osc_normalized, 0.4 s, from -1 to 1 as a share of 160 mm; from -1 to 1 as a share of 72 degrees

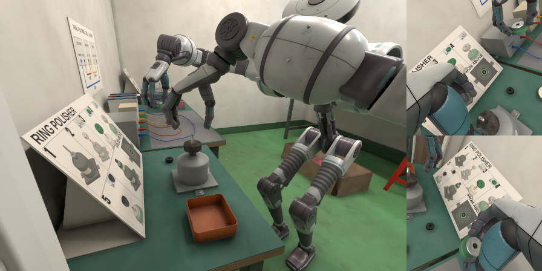R 699 -300 203, 0 0 -100, 90 44 -1, 43, tips 22 24 153, 34 88 155, 9 88 154. L 701 -4 199, 1 -1 -100, -79 62 -1, 71, tips 22 -12 153, 30 -104 155, 6 -104 154. Camera 956 474 373, -49 -79 -37, -85 53 1

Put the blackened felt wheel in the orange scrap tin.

[0.000, 0.001, 0.000, 0.000, 0.000, 0.000, 0.53, 0.000, 0.000, 0.000, 0.000, 0.000, 0.000, 0.000, 0.000, 0.000, -0.005, 0.015, -0.274, 0.001, 0.001, -0.001, -0.15, 0.000, -0.025, 0.000, 0.000, 0.011, 0.000, 0.001, 0.009, 0.000]
